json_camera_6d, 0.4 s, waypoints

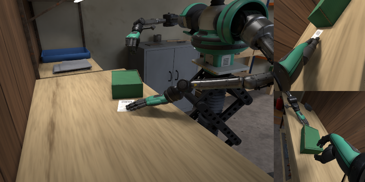R -17 -241 1114, -8 98 16, -30 13 -95, 32, tips 15 23 124, 23 70 125, 6 70 125, -10 40 66, -21 39 60. L 54 119 817, -24 90 36, 93 32 -19, 30, tips 55 -104 75, 27 -144 96, 4 -154 101, -18 -145 98, -40 -123 86. Base. Camera 1241, -1 -92 -40
{"right": {"position": [-0.017, -0.241, 1.114], "rotation": [0.952, 0.125, -0.280, -0.295, 0.126, -0.947], "gripper": 0.032, "thumb": [0.015, 0.023, 0.124], "index": [0.023, 0.070, 0.125], "middle": [0.006, 0.070, 0.125], "ring": [-0.010, 0.040, 0.066], "little": [-0.021, 0.039, 0.060]}, "left": {"position": [0.054, 0.119, 0.817], "rotation": [0.286, -0.286, 0.914, 0.928, 0.321, -0.190], "gripper": 0.030, "thumb": [0.055, -0.104, 0.075], "index": [0.027, -0.144, 0.096], "middle": [0.004, -0.154, 0.101], "ring": [-0.018, -0.145, 0.098], "little": [-0.040, -0.123, 0.086]}, "base": [0.000, 0.000, 0.000]}

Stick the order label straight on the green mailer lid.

{"right": {"position": [-0.017, -0.241, 1.114], "rotation": [0.955, 0.120, -0.272, -0.287, 0.134, -0.948], "gripper": 0.032, "thumb": [0.015, 0.023, 0.124], "index": [0.023, 0.070, 0.125], "middle": [0.006, 0.070, 0.125], "ring": [-0.010, 0.040, 0.067], "little": [-0.021, 0.039, 0.060]}, "left": {"position": [0.055, 0.112, 0.814], "rotation": [0.269, -0.285, 0.920, 0.936, 0.301, -0.180], "gripper": 0.029, "thumb": [0.056, -0.103, 0.075], "index": [0.027, -0.142, 0.098], "middle": [0.005, -0.151, 0.105], "ring": [-0.018, -0.145, 0.098], "little": [-0.040, -0.123, 0.084]}, "base": [0.000, 0.000, 0.000]}
